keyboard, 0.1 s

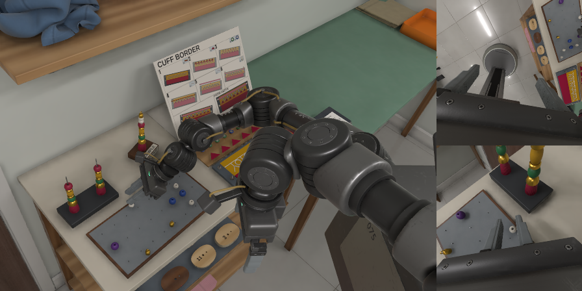R -149 997 696, -68 71 -20, -28 0 96, 25. L 122 614 360, 0 100 0, -9 0 100, 110. Base. Camera 1060, 9 73 68, 99 -12 0

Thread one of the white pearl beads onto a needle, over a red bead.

R> f1
